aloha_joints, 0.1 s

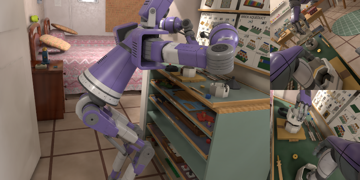R joints 126 66 -70 125 93 -71 16, 461 -159 976, 1 0 -100, 71 71 0, 51, tips 15 14 125, 24 80 125, 6 80 125, -10 40 66. L joints 141 55 -96 103 125 -67 -43, 485 130 955, 0 1 -100, -4 100 1, 93, tips 15 5 125, 23 -103 125, 7 -102 126, -10 -43 56. Torso joints 300. Base. Camera -306 -1131 1235, 30 89 -35, 95 -30 5
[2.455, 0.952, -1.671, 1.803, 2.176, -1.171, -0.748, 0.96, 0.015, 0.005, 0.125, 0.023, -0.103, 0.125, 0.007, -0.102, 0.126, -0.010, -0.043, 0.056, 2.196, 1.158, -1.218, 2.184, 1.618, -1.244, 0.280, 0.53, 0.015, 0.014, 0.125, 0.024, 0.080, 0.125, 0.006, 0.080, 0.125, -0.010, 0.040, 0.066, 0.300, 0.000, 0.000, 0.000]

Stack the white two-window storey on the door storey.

[2.426, 0.942, -1.666, 1.796, 2.181, -1.167, -0.790, 0.81, 0.015, -0.012, 0.127, 0.023, -0.095, 0.127, 0.007, -0.093, 0.126, -0.010, -0.042, 0.056, 2.195, 1.160, -1.217, 2.184, 1.620, -1.243, 0.278, 0.53, 0.015, 0.014, 0.125, 0.024, 0.080, 0.125, 0.006, 0.079, 0.125, -0.010, 0.040, 0.066, 0.300, 0.000, 0.000, 0.000]
